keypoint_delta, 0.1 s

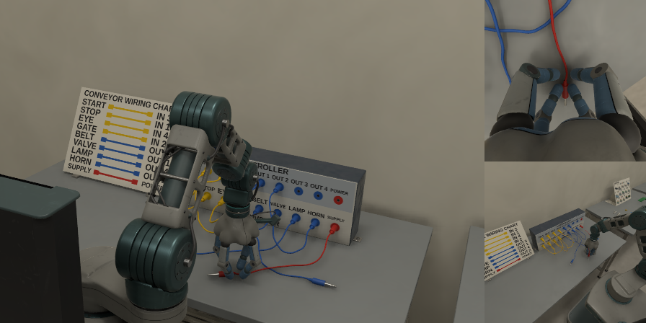R 17 801 1222, 0 100 0, -56 0 -83, 26, tips 0 -26 157, 26 0 157, 0 19 159, -19 0 159. Base. Camera 1625, 2 38 92, 100 -5 0

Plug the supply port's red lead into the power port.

R499482500492500488509500513i500500500m500486493r514500494 B500500500
